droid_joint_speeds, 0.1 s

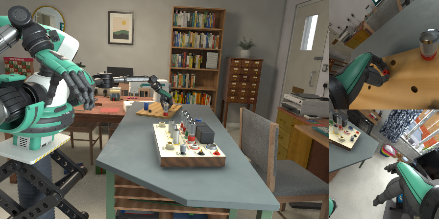R joints 137 92 -72 128 -79 103 -142, 343 -328 285, 1 0 -100, 100 0 1, 96, tips 15 -12 123, 21 106 124, 4 106 125, -13 107 122, -28 104 102. L joints 78 88 -67 52 105 -56 -26, 453 739 33, 0 -1 -100, -97 -26 0, 11, tips 15 -34 124, 24 -59 125, 6 -60 124, -10 -40 63, -21 -39 57. Torso joints 199. Base. Camera 675 -904 433, -13 96 -24, 99 15 5

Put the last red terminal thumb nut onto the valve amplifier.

[0.00, 0.02, 0.00, 0.00, 0.00, 0.00, -0.01, 0.00, 0.000, 0.000, 0.000, 0.000, 0.000, 0.000, 0.000, 0.000, 0.000, 0.000, 0.000, 0.000, 0.000, 0.000, 0.000, 0.10, 0.02, 0.11, 0.04, -0.16, -0.16, 0.07, 1.00, 0.000, 0.000, 0.000, 0.000, 0.000, 0.000, 0.000, 0.000, 0.000, 0.000, 0.000, 0.000, 0.000, 0.000, 0.000, 0.000, 0.000, 0.000, 0.00]
